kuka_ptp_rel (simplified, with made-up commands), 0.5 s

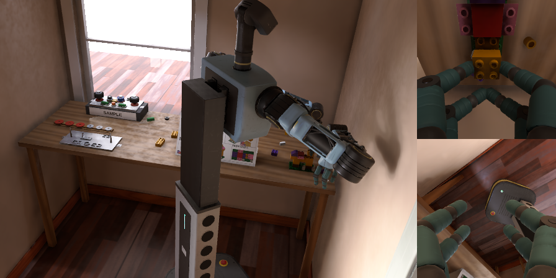R joints 43 73 -68 131 64 -81 -141, 333 -252 1001, 0 0 -100, -95 -32 0, 46, tips 19 -31 131, 19 31 131, -19 31 131, -19 -30 131. L joints 59 7 -79 48 62 -66 -87, 571 48 906, 12 -9 -99, 63 78 0, 24, tips 19 20 130, 19 -20 130, -19 -5 126, -19 5 126. Torso joints 865. Base. Camera -703 -1118 1904, 43 75 -50, 88 -47 5

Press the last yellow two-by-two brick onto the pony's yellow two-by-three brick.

R: GRIP(45.8)
L: PTP_REL {A1 -0.54, A2 -1.39, A3 0.58, A4 -3.30, A5 0.88, A6 1.19, A7 -2.35}
L: GRIP(9.6)
L: SET_index({index_x 0.0, index_y 0.9, index_z -1.5})
